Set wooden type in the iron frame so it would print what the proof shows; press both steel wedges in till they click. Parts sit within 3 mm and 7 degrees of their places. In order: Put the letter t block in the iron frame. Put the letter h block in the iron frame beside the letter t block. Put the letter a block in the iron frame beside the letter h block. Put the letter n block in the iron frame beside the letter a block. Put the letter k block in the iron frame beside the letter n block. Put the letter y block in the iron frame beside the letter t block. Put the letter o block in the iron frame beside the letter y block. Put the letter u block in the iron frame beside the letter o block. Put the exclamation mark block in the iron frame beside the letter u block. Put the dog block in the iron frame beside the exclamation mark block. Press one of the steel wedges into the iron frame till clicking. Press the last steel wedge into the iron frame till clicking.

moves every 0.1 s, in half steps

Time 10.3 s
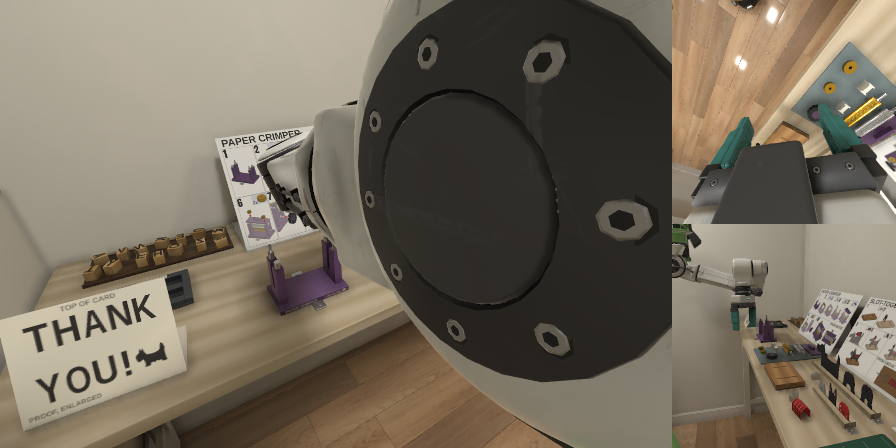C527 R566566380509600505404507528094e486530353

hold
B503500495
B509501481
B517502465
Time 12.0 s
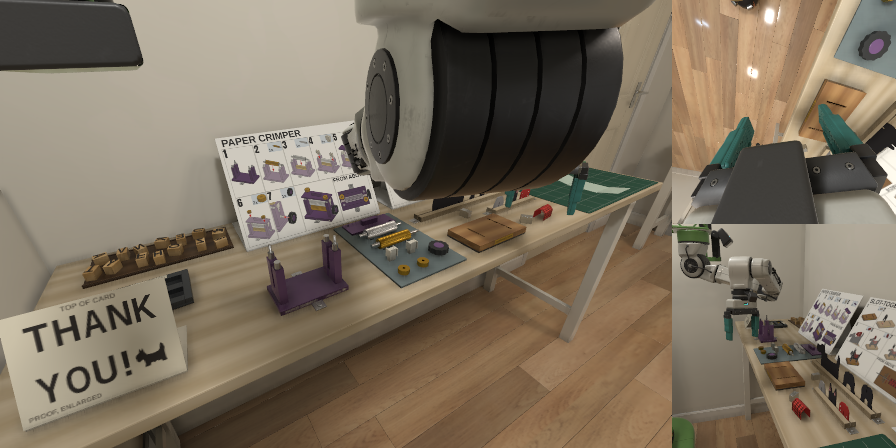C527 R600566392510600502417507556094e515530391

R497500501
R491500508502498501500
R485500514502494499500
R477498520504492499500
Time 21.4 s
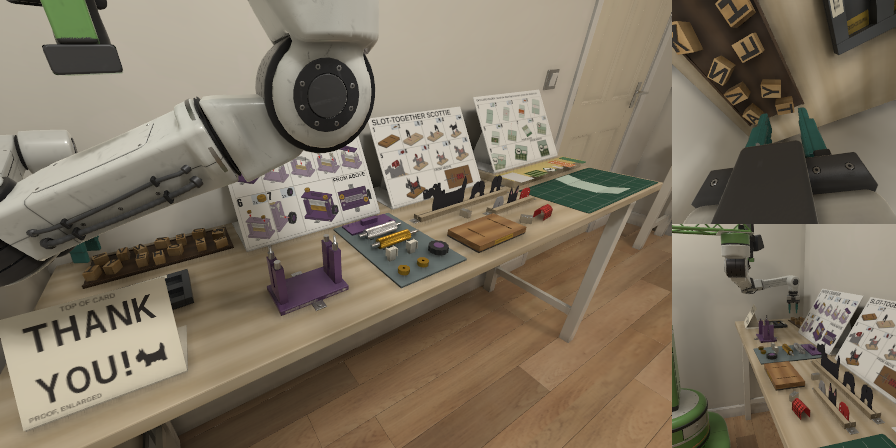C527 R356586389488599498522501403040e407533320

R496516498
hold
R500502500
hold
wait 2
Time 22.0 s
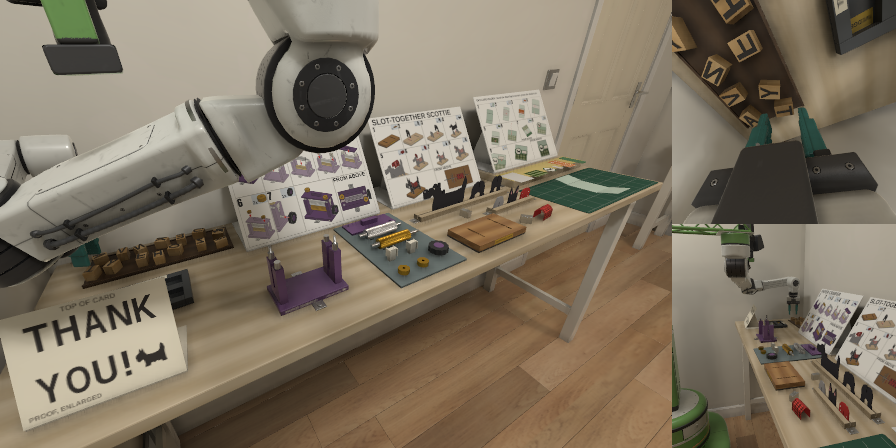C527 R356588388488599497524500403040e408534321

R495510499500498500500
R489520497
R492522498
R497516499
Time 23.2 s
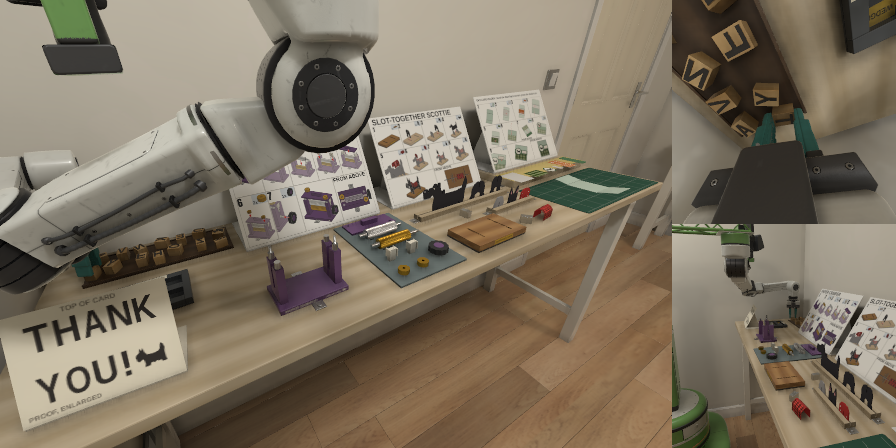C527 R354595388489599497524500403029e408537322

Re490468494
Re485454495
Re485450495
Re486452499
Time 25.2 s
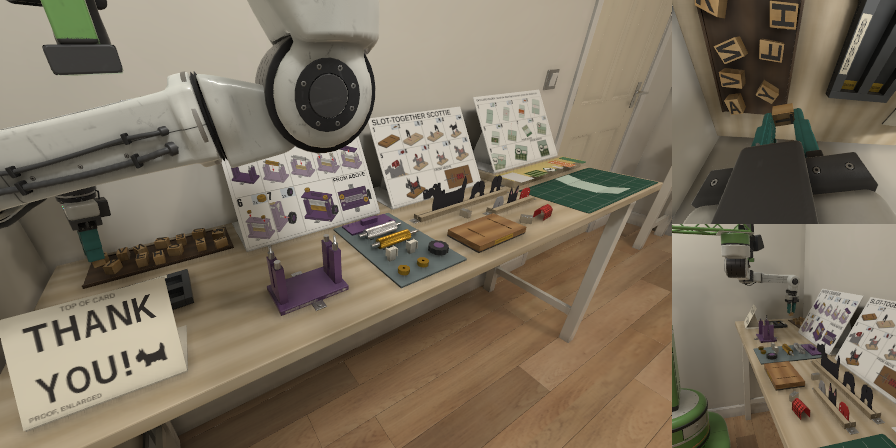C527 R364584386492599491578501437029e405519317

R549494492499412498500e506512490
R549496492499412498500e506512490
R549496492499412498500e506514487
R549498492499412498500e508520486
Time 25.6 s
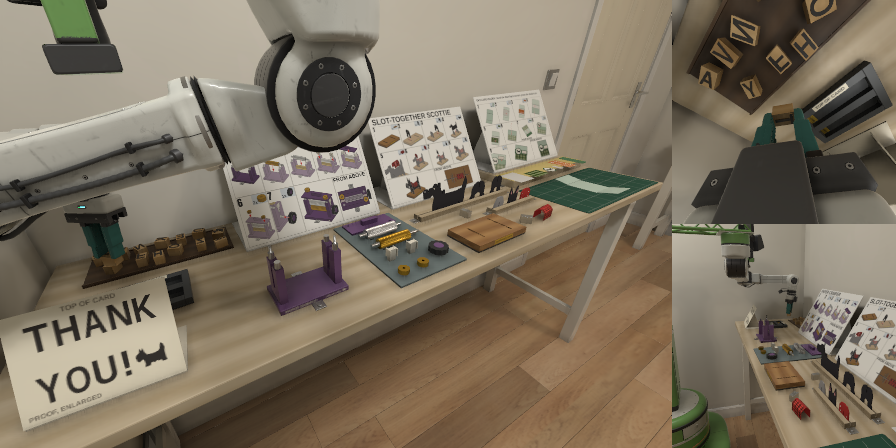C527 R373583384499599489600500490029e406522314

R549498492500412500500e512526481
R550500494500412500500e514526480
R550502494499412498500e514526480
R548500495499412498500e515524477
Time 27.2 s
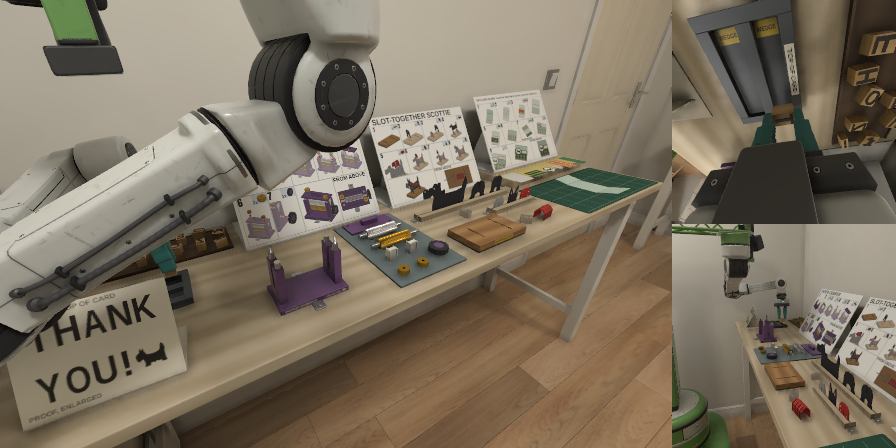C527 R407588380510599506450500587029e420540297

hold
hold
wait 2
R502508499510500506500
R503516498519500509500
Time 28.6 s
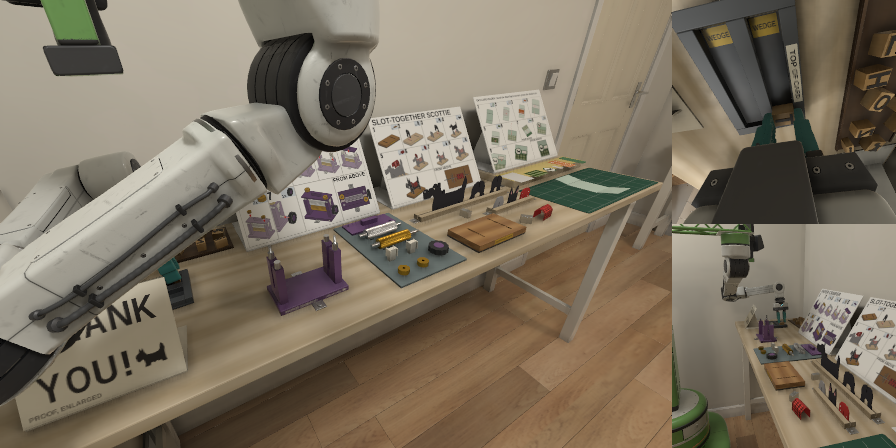C527 R408594380508599511451494587029e423544295

R501506502491500496500
R505504504
R504502502
hold
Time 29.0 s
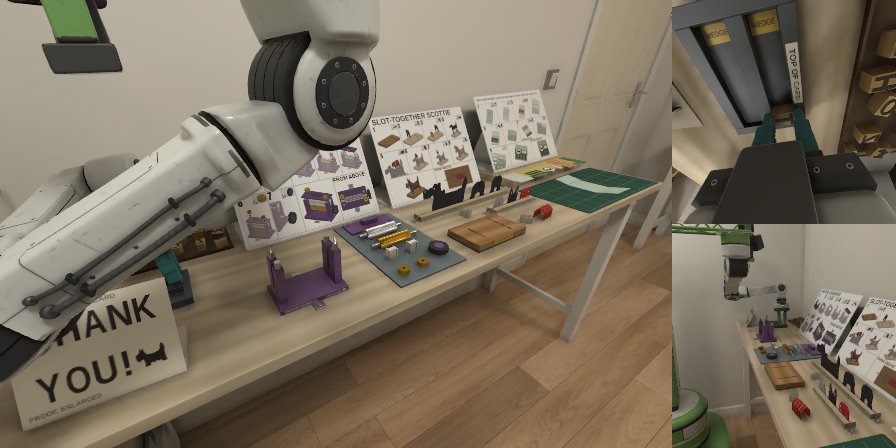C527 R408595380510599506450500587029e421544297

hold
R502500499500500500510
R502500499500500500508
hold
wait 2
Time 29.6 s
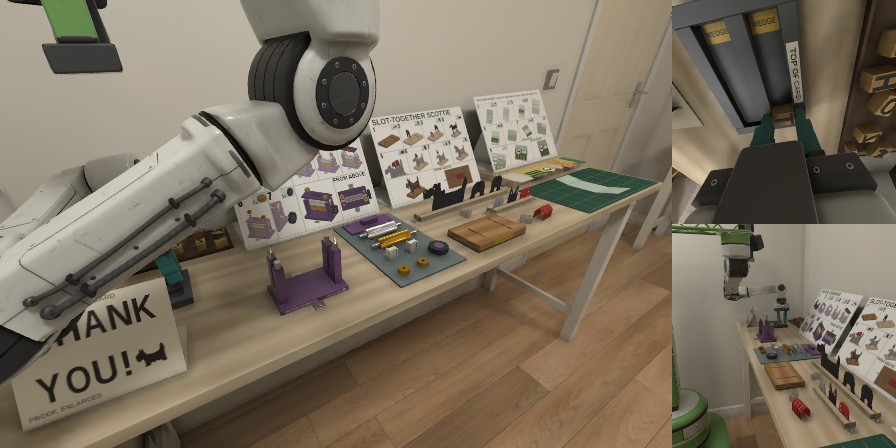C527 R408595380510599506450500587037e422544297

hold
hold
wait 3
R500480500
R498460504500500500503
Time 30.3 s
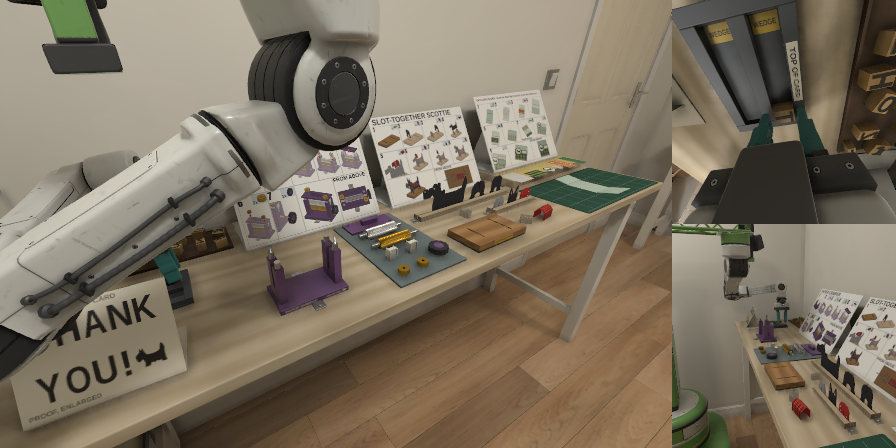C527 R408594380510599506450500587037e421543297

R486464515501500502500
R471478529498500504500
R449484547495502508500
R434488562496502509500e453468570
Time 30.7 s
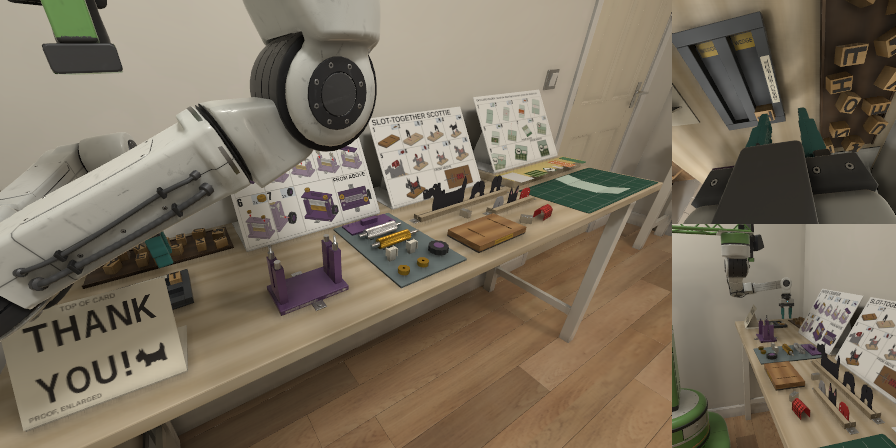C527 R402588387508600504451500587040e415539304

R427494569496500509500
R429502565494500510500
R444506554
R461510537499500505500
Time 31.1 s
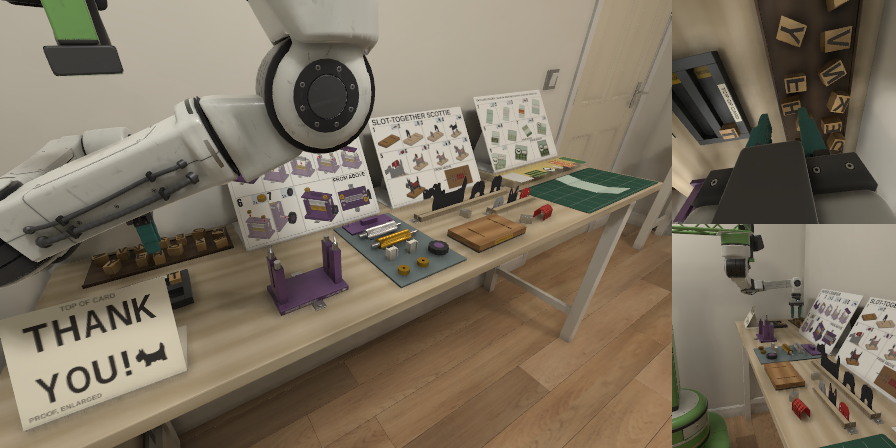C527 R386588401502600501451501587040e408534320

R480512517
R494512506
R500508500
hold
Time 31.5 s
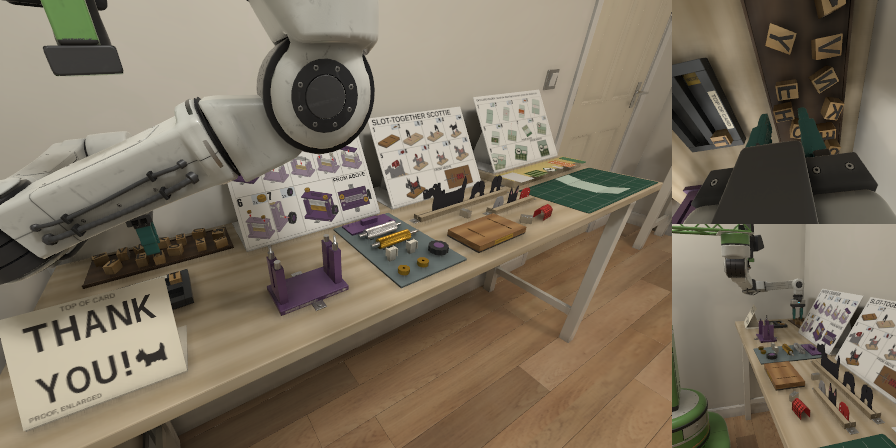C527 R385590402501600500451500587040e407535323

hold
hold
hold
R502510499498496501500
R504522500498492501500e503506501
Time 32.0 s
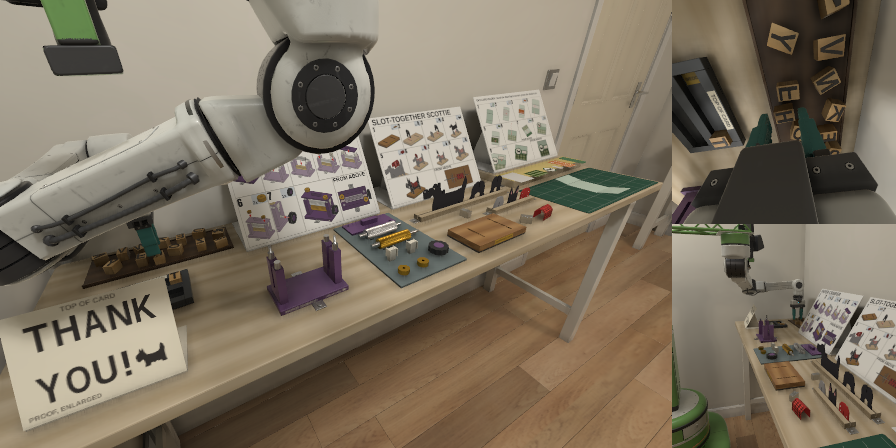C527 R385591402500600500450500587040e407535323

R504526500e503506501
R500522500500498500481
R499514498
hold
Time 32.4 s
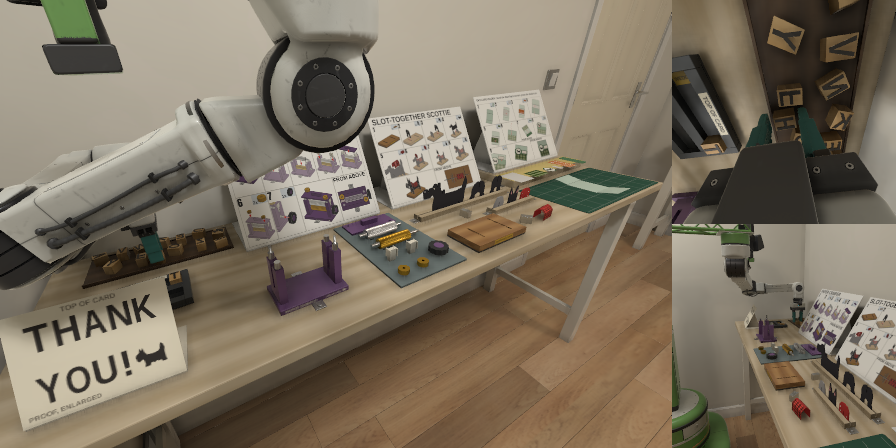C527 R385596402500600500448500585039e408537323

R500500500
hold
hold
hold
R500488500
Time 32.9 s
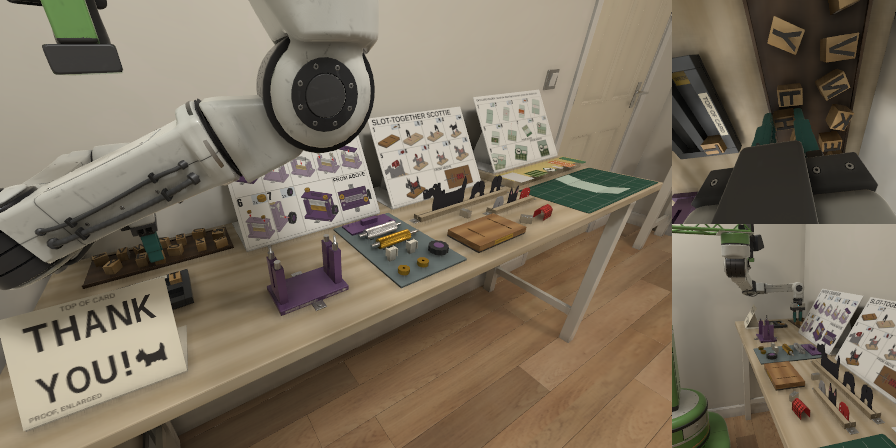C527 R385596402500600500448500585029e408537323

R500476500501500502500
R500462500
R502456496
R511466484
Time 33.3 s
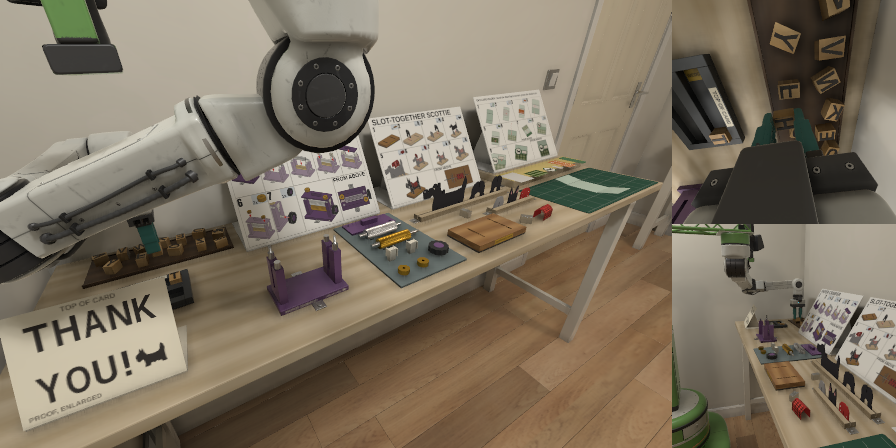C527 R385590402499600500448499585029e407534322

R522480466
R536488444500502500500e515496442
R548492428499504498500
R553498420
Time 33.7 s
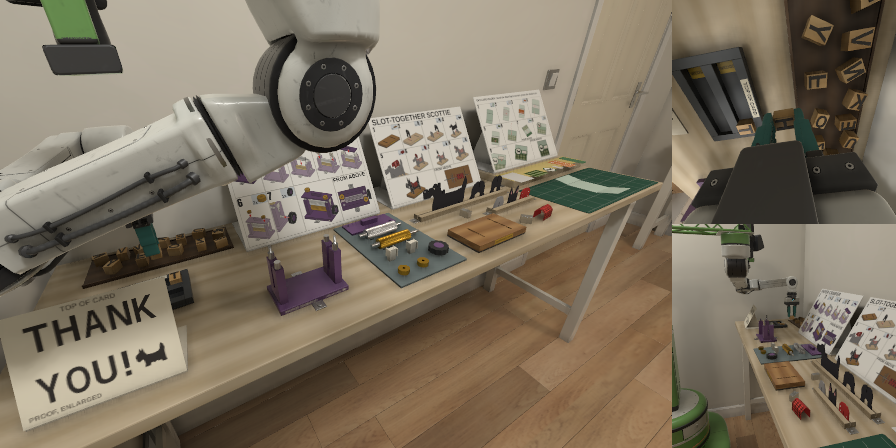C527 R391586393499600500449499586029e410533310

R550506424499502498500
R541510439
R528512458499502498500e525506460
R516514479e513502478
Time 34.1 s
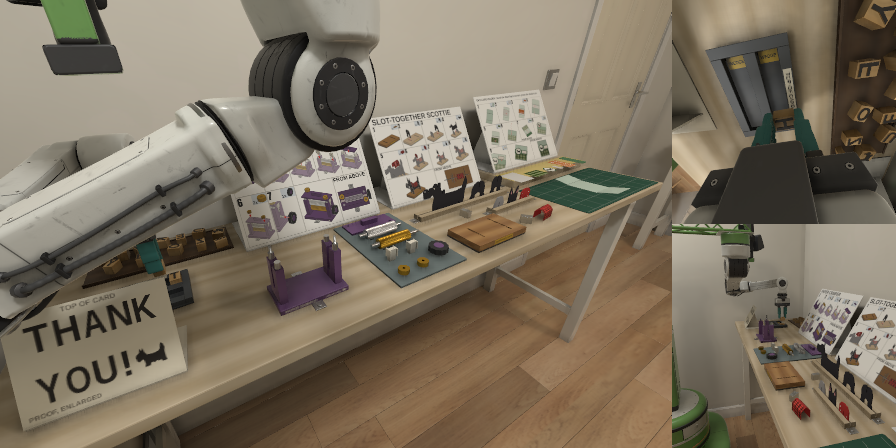C527 R401588378500600500450500587029e418536297

R505512492
R500508500
hold
hold
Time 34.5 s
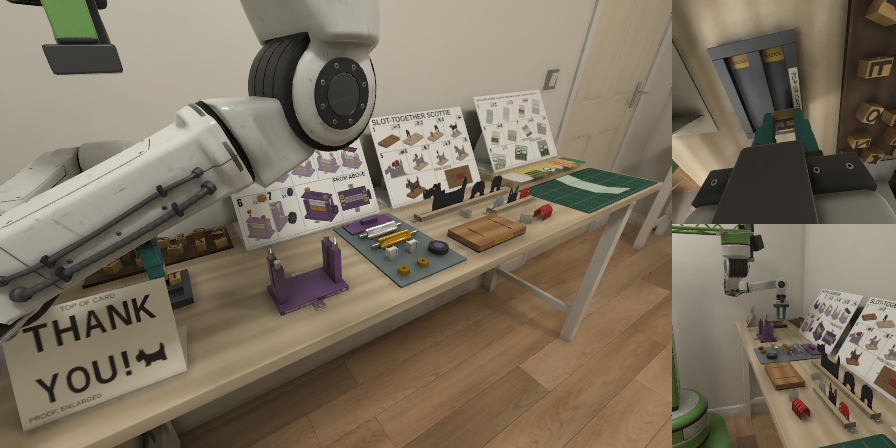C527 R402589377500600500451500587029e418537296

hold
hold
R499508498511500507500
R500514496521500511500
R501514497517500509500
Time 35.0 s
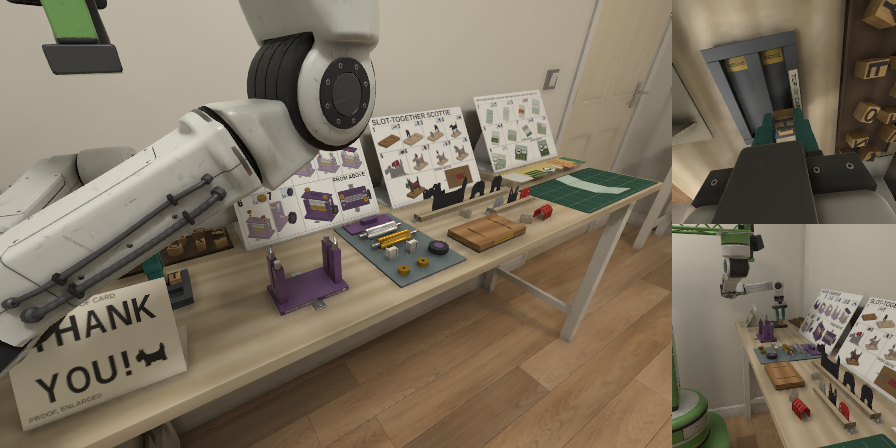C527 R402591376496600507451492587029e423540292

R500514500508500505500
R502510499
R502504496
R502504499495500496500
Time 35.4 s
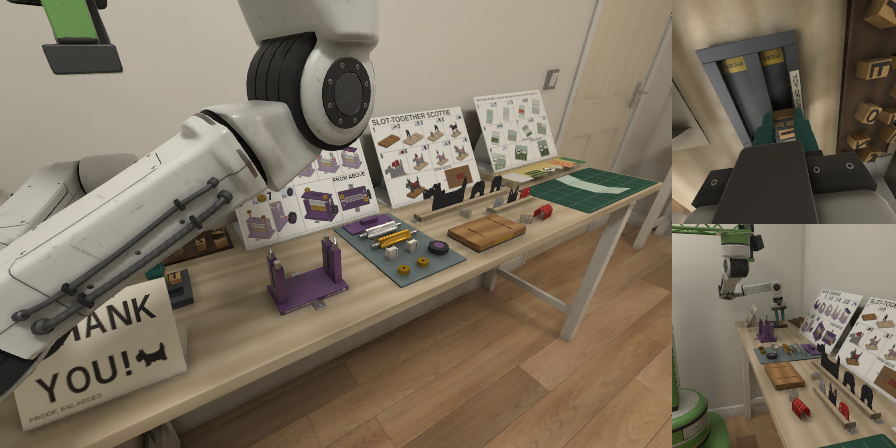C527 R402593376494599510451488586029e425542290

R501508502489500493500
R501512502486500492500
R499512503487500494500
R501508502491500496500
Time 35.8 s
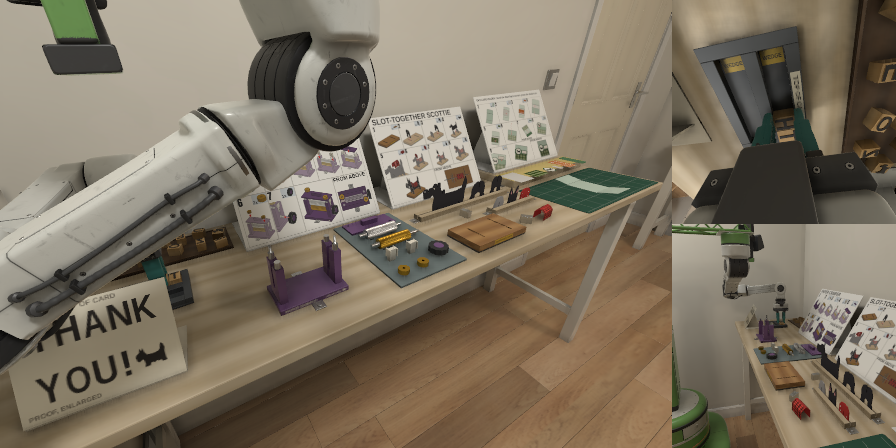C527 R402596377499600501451499587029e421541295

R505504504
hold
hold
hold
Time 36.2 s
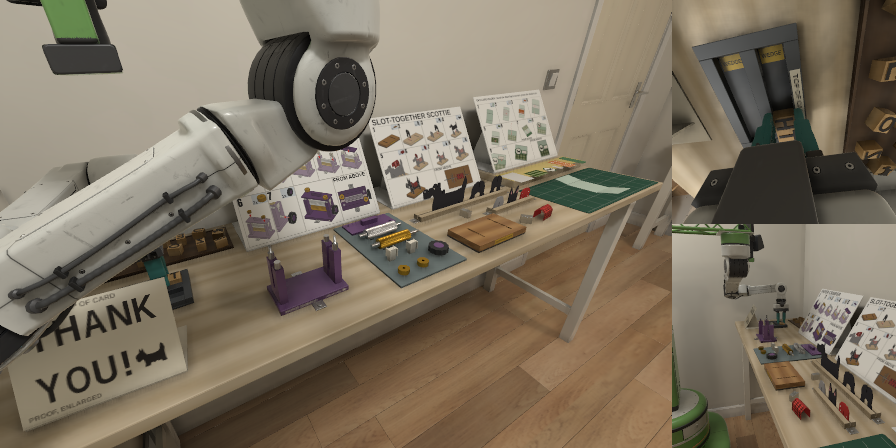C527 R402596377499600500451500587029e420541296

R500500500502500499510
R500500500502500499508
hold
hold
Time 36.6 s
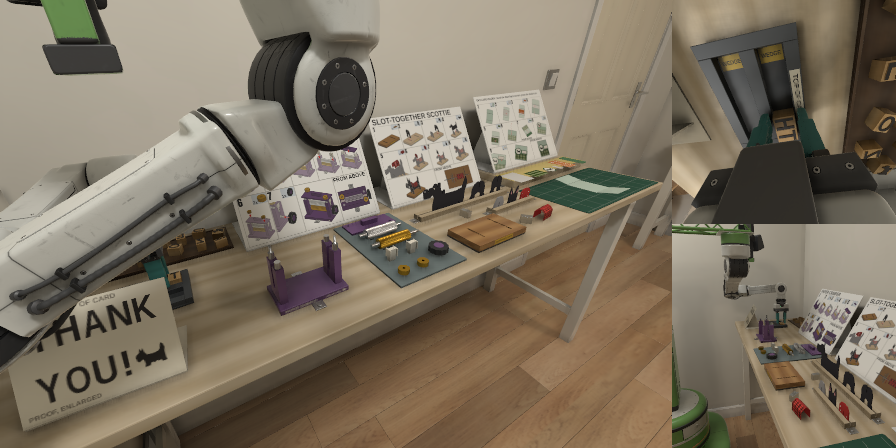C527 R402596377500600501451499587037e421541296

hold
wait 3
R502492499
R502482499
R500472500498500501500e489480502
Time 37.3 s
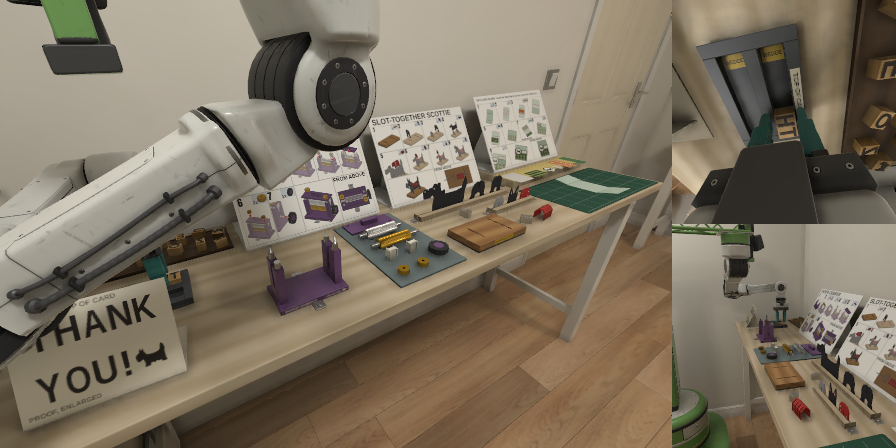C527 R402594377500600500451499587037e420541296

R497470502498502501503e486476504
R480474509498516501500
R458478520498532501500
R431482532499550503500
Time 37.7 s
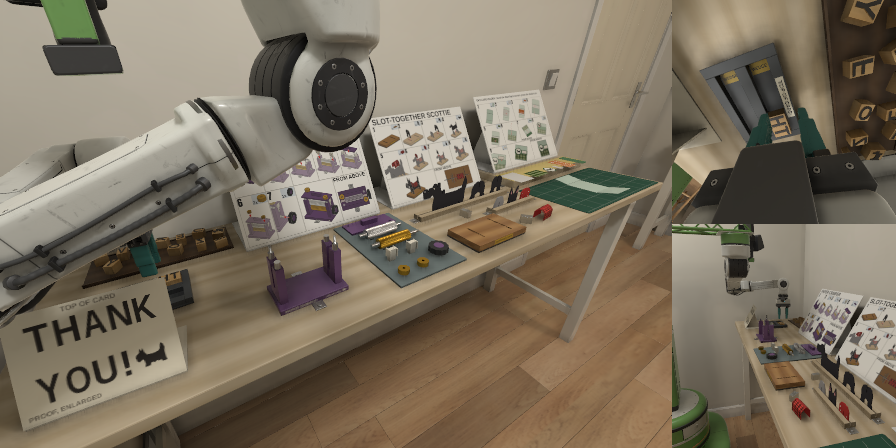C527 R396588380499600499466500594040e416535299

R409484542499564505500
R400486547500570507500e461456556
R400490550500572507500e466462557
R399496548502572508500e471472561
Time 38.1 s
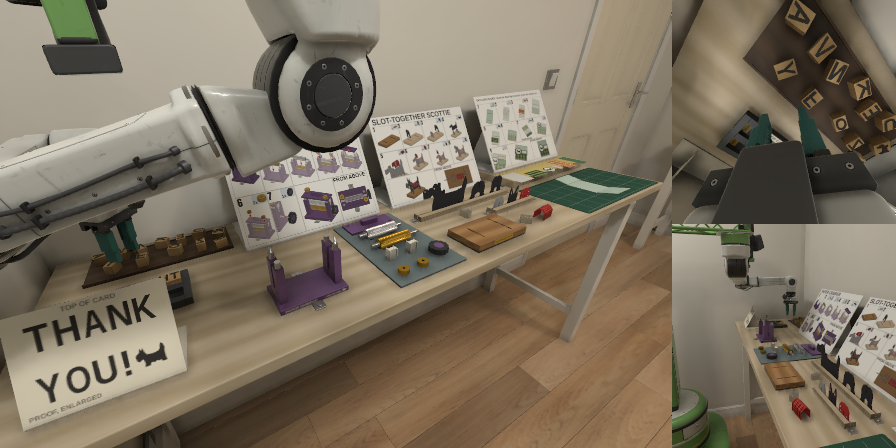C527 R375586390494600501518500598040e408527311

R400500550502572508500e477482563
R399504548502572508500e480488568
R403510548504568507500e483492570
R423514539504554507500
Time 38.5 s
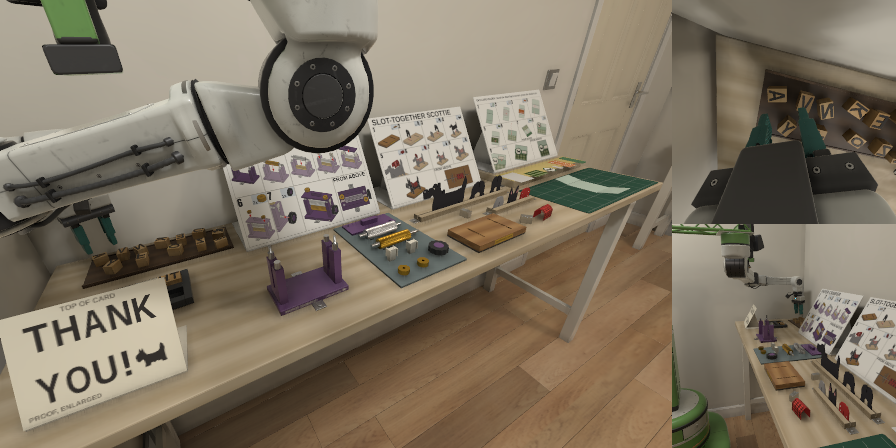C527 R354587401492599507564500577040e403523326

R448514526503538505500
R473514514502520503500
R490512503501508502500
R499508498
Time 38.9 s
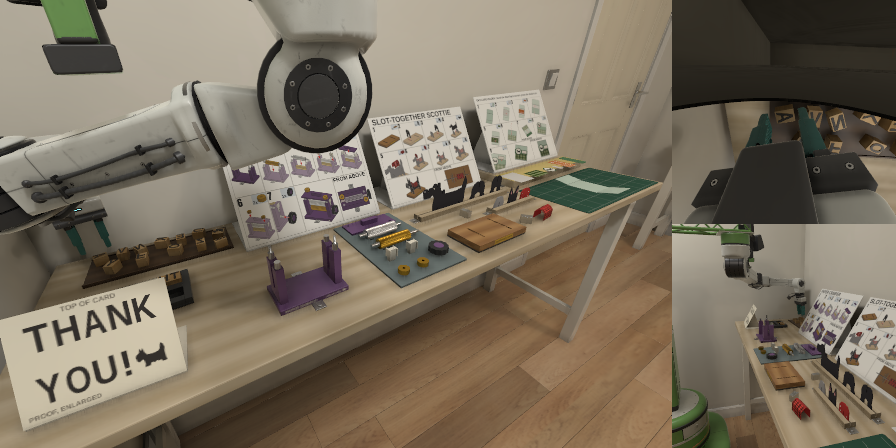C527 R349590403492599509574500568040e403524332

hold
hold
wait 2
R500508500
R502520499
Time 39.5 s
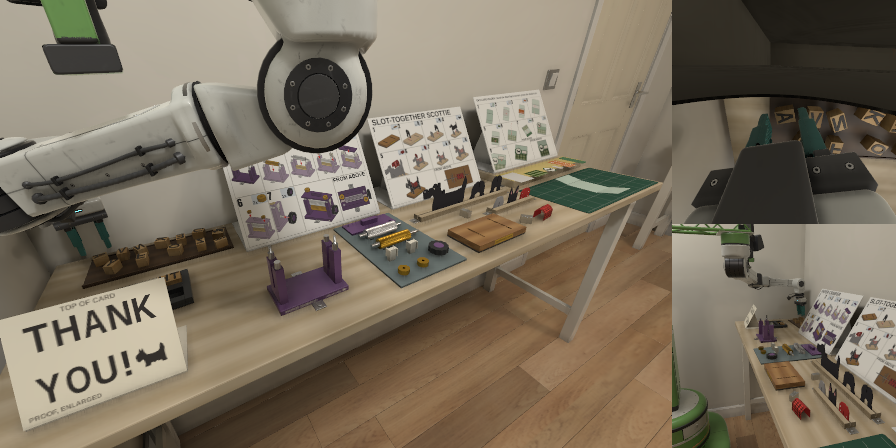C527 R349591403492599509574500568040e403525332

R502524499
R499522498500500500481
R500514500
R500506500
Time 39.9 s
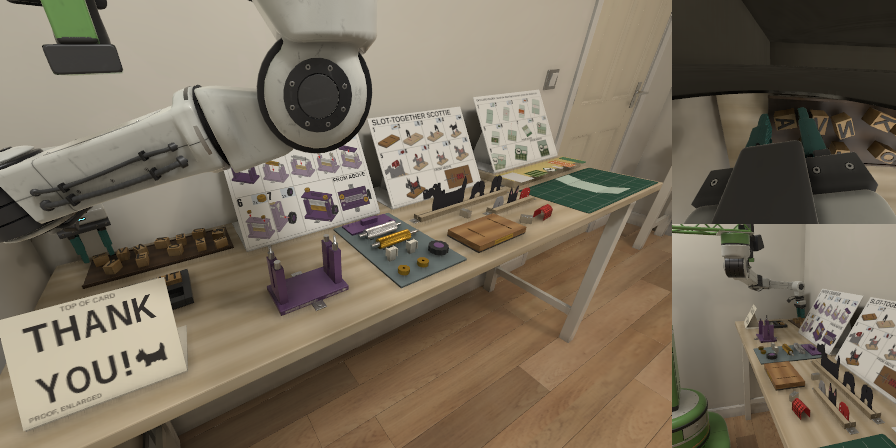C527 R349596403492599509574500568040e404528333

hold
hold
hold
hold
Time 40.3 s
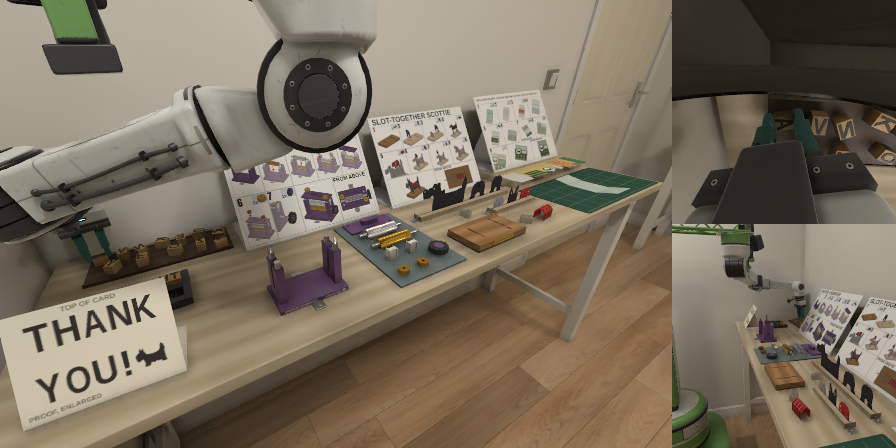C527 R348596403492599509574500568029e404528333

R502488499
R502476499502500499500
R500462500
R503456498500496500500e493472492
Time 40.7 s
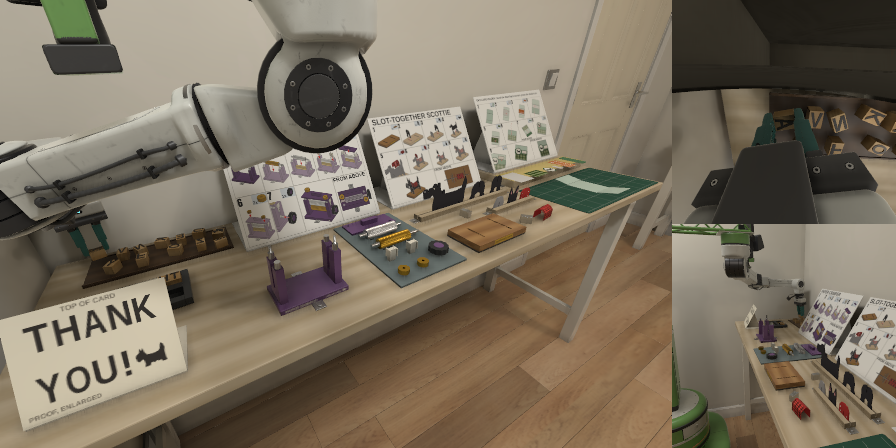C527 R349591403492599510574499568029e403526332

R519464489500484500500
R537478476500470500500
R562484463500450500500
R581486452499436498500
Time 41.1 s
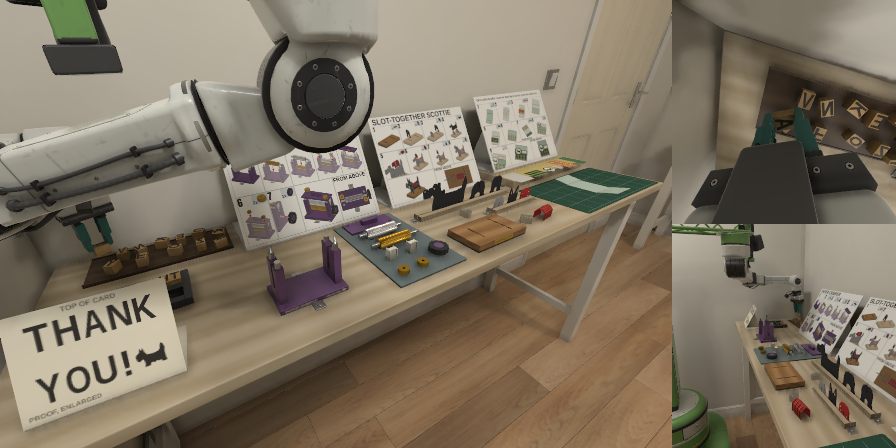C527 R359585397489599507551500586029e404523322

R588490445501430497500e521504425
R590494444501428497500
R592498443499428498500
R591504446499428498500
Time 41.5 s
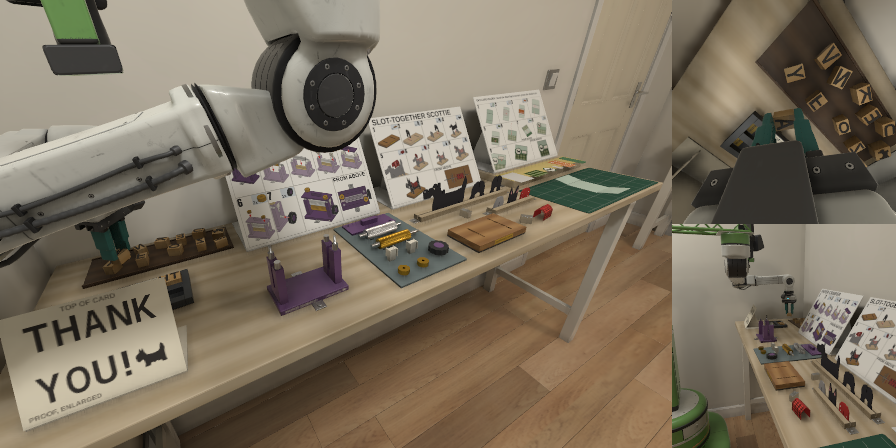C527 R378584385487599501500499600029e409526307

R591510446499428498500e530526449
R588514448499430498500e531528454
R571516458499444498500e528530465
R548516471499460498500e520524479
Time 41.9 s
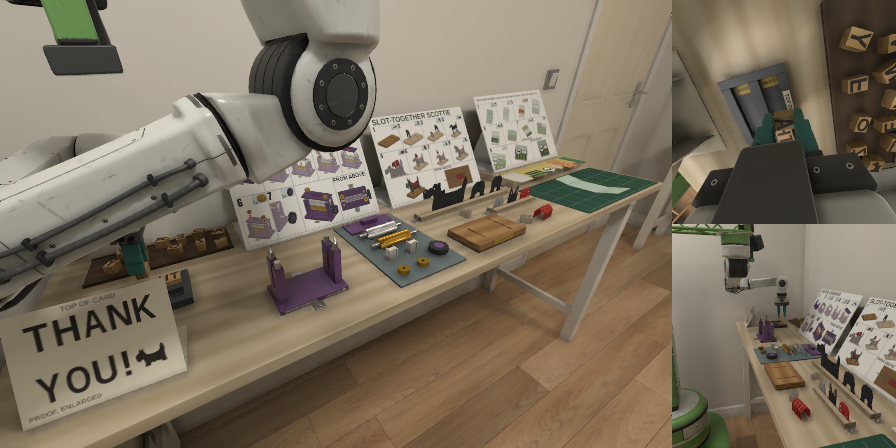C527 R395587375488599495456499590029e416532297

R524514486499480498500
R509512495
R502508499
hold
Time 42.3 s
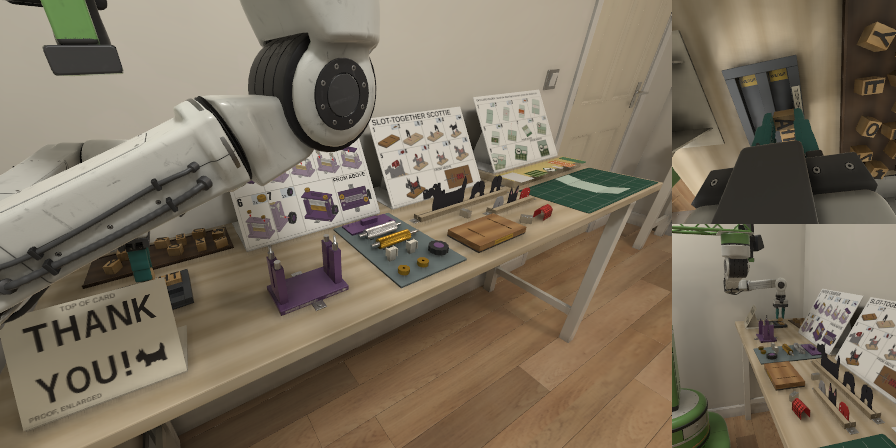C527 R397589374489599494451500587029e418534296

hold
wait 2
R500508500510498506500
R499516498519498512500
R499516498515500510500
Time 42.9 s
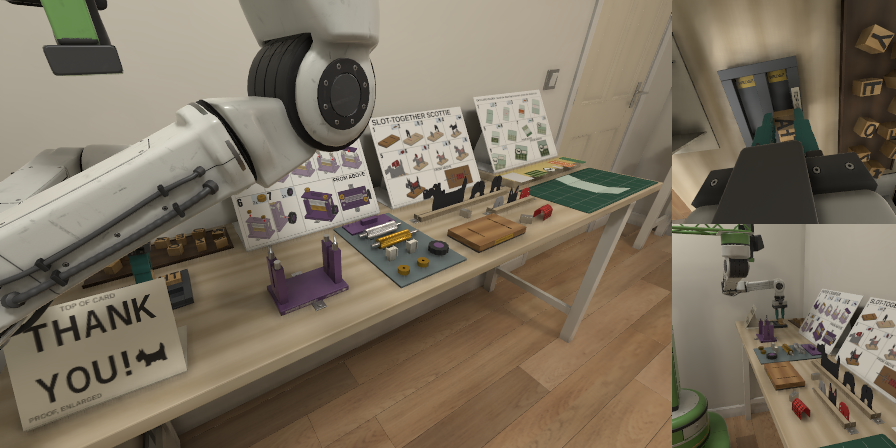C527 R397590374487599499450494586029e421537292

R500514500
R502510499503500501500
R502506496
R502506499495500496500
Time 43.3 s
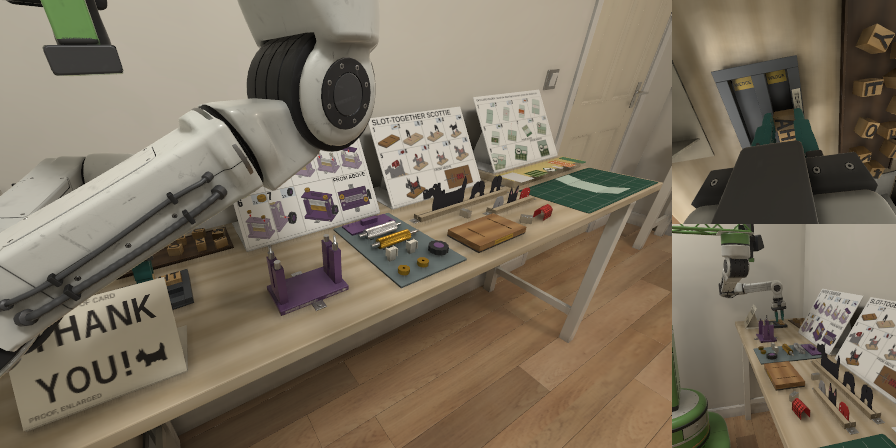C527 R397593373483599505451488586029e424539290

R501508502489500493500
R499510503486500492500
R499510503487500494500
R502508503491500496500
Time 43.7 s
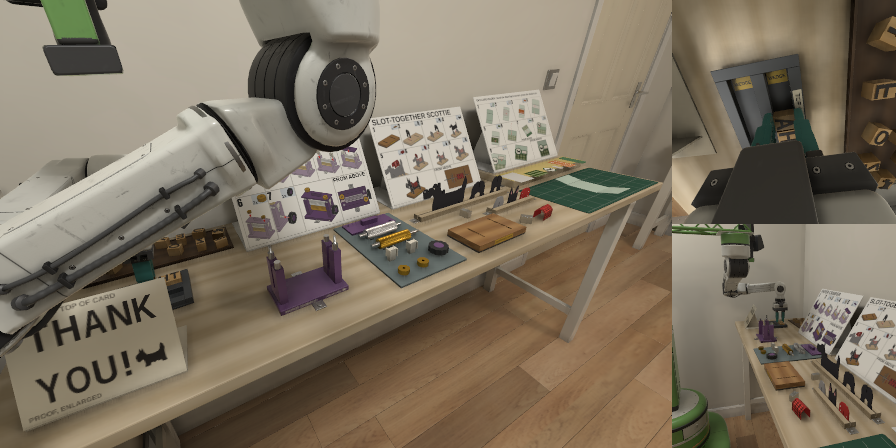C527 R397595374488599497450497587029e420538295

R505502504
R504500502
hold
hold
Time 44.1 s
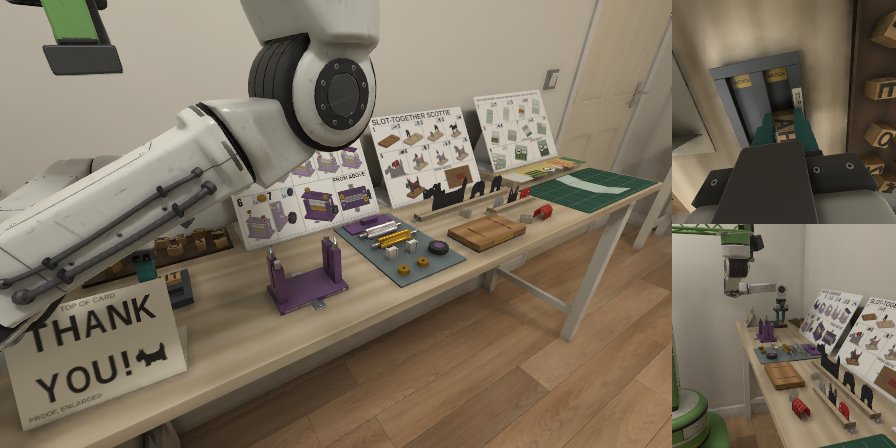C527 R397596374489599494450500587029e419538297

R500500500500500500510
R500500500500500500508
hold
hold
hold
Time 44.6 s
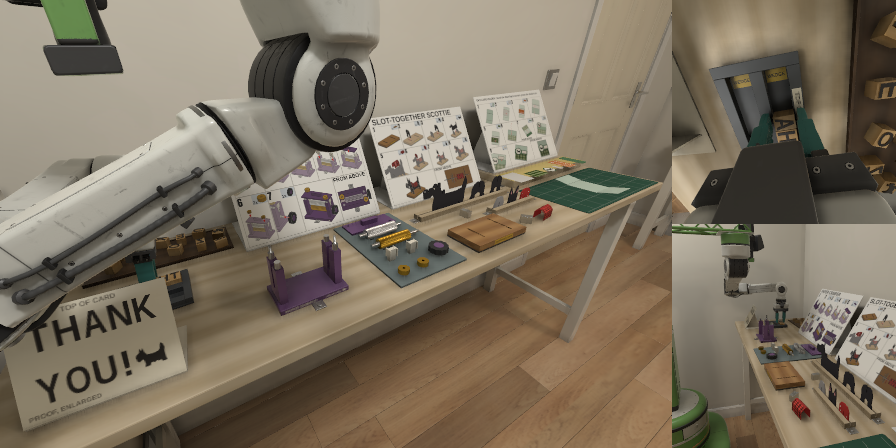C527 R397596374489599494450500587037e419538297

hold
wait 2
R500478500
R499460503502500499503e489476502
R487462517502494499500
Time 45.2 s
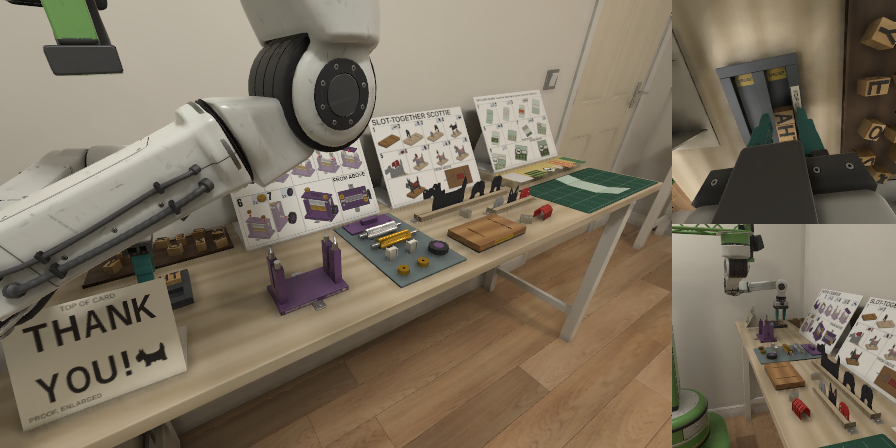C527 R397590375490599494450500586037e418536296

R473476537501486497500
R455482561504476495500
R441482577506470494500e462492581
R434488585506468494500e462490590
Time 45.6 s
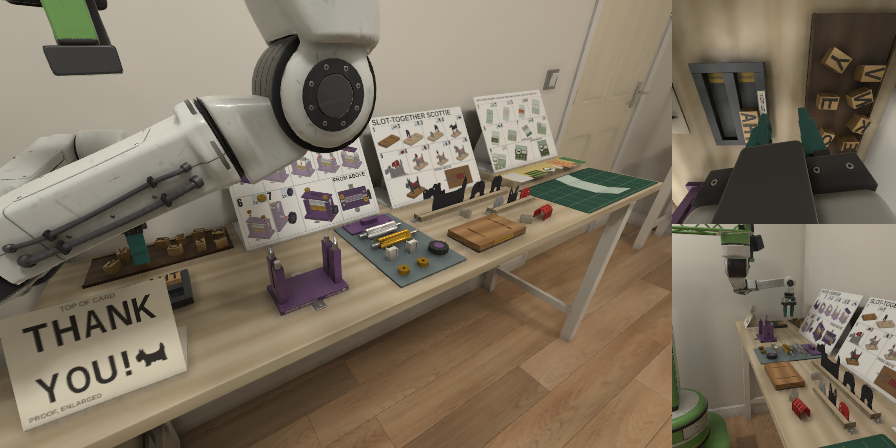C527 R388587386494600495437500577040e411534309

R434494588506468494500e468494596
R434504588506466494500e475496596
R434510585507468496500e482496595
R449514567506476499500e490498573
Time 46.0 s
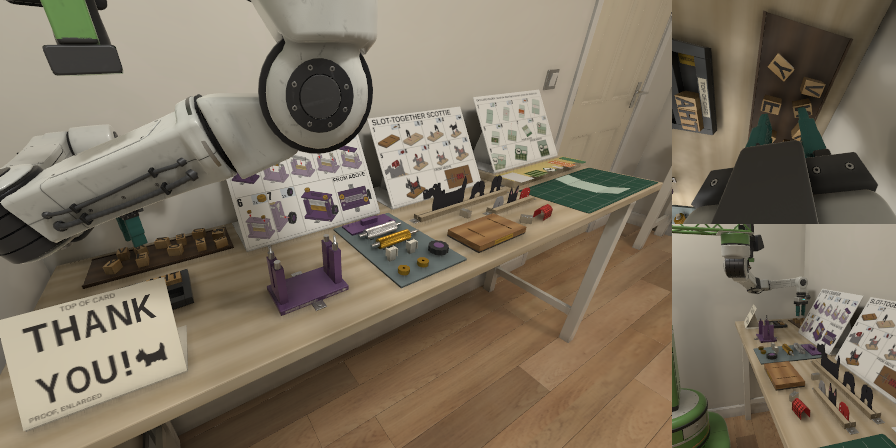C527 R374587405500600499420501560040e405533330

R465516544504482500500
R481514523
R492514507
hold
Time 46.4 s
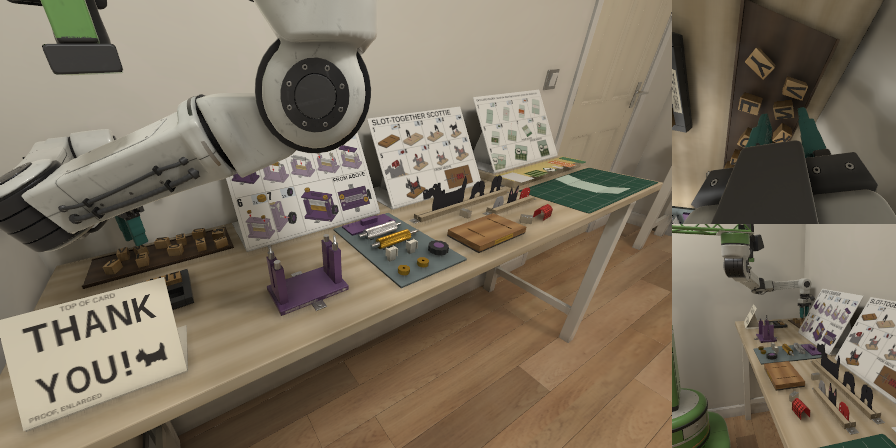C527 R369591412501600500415500553040e405533337

hold
hold
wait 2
R500510500498506501500
R500520500498510501500
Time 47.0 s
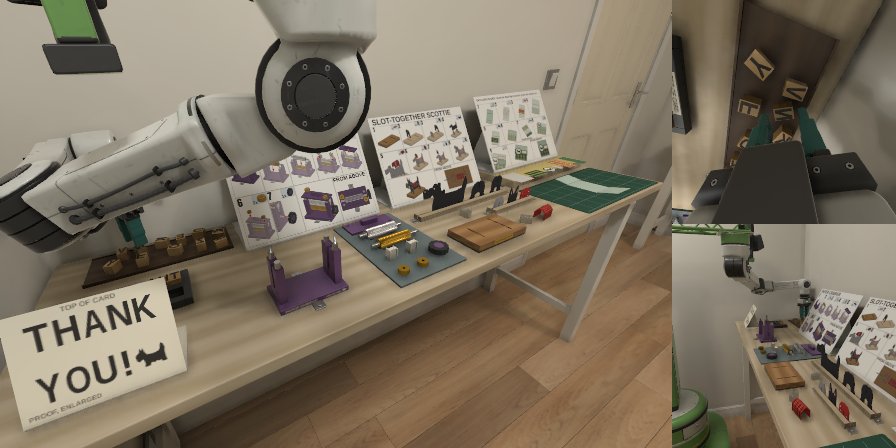C527 R369591411500600500416500555040e405534337

R502524499500508500500
R501520497500504500481
R500512500
R501506502
